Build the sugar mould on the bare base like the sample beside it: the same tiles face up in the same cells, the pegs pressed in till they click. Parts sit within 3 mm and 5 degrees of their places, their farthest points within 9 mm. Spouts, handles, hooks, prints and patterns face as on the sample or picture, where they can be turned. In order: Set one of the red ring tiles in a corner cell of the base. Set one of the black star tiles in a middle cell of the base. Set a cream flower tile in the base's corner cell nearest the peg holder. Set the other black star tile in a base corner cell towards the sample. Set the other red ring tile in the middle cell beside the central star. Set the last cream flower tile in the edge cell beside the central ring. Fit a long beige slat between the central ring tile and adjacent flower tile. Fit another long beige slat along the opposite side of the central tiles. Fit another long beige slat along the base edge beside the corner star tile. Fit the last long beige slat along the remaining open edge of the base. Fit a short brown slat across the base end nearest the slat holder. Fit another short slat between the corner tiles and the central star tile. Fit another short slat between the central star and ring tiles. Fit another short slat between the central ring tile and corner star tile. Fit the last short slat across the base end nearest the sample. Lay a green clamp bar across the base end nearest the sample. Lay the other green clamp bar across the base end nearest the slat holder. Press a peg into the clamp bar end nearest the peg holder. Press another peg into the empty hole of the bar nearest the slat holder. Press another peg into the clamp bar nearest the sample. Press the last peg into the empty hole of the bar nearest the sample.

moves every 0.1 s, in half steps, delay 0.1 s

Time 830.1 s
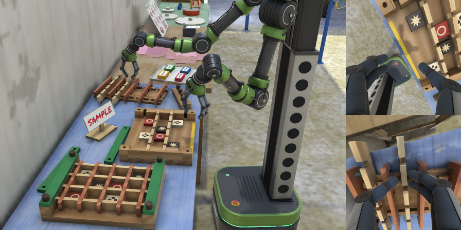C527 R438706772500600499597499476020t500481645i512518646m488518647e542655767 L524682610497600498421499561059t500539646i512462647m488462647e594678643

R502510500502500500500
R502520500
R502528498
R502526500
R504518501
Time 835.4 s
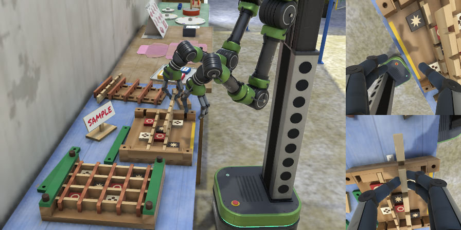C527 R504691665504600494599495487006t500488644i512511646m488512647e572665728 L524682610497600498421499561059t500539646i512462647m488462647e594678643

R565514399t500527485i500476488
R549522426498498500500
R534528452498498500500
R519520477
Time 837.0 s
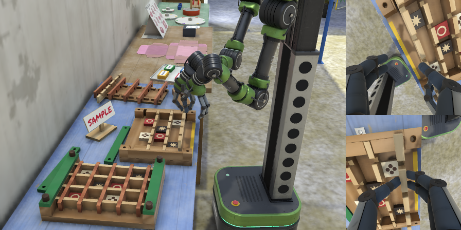C527 R515696646506600494599494489006t500488644i512511646m488512647e575660718 L524682610497600498421499561059t500539646i512462647m488462647e594678643

R504514501502500500500
R504514501504500501500
R502508500
R502504500502498500500
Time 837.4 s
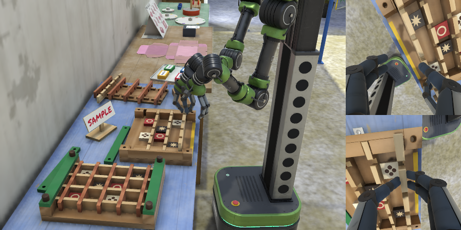C527 R515698646506600496599494489006t500488644i512511646m488512647e575660717 L524682610497600498421499561059t500539646i512462647m488462647e594678643

R502504500t500526486i500476487m500473485
R502504498498498500500
R503506496
R502508498496500499500
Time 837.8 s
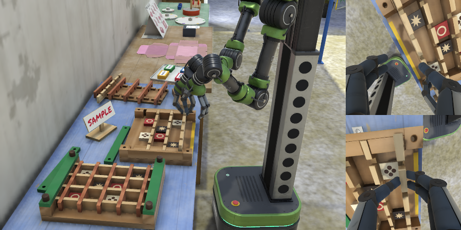C527 R515699645506600496599494490006t500488644i512511646m488511647e575660717 L524682610497600498421499561059t500539646i512462647m488462647e594678643

R502510502494500501500
R501508506
R502510509
R502512509
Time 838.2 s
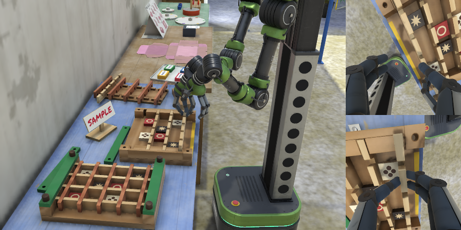C527 R515701645506600494599494490006t500488644i512511646m488511647e576661718 L524682610497600498421499561059t500539646i512462647m488462647e594678643

R503516507496500499500
hold
R501506504
hold
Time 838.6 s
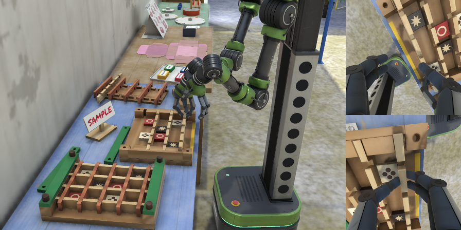C527 R516703645506600492599493490006t500488644i512511646m488511647e576662720 L524682610497600498421499561059t500539646i512462647m488462647e594678643

hold
hold
R501510504
R501522504
R503528505
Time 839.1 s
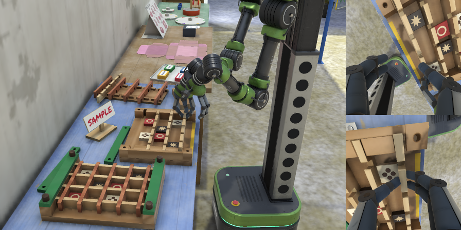C527 R515705645506600492599493490006t500488644i512511646m488511647e576662720 L524682610497600498421499561059t500539646i512462647m488462647e594678643

R503524505
R503516505
hold
hold
